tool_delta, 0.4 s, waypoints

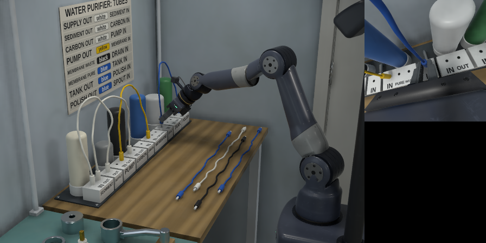R -76 637 1817, -66 71 27, 37 -1 93, 14. Base. Camera 1526, 0 34 94, 100 0 0

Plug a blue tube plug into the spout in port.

R494499506500500500486 B500500500
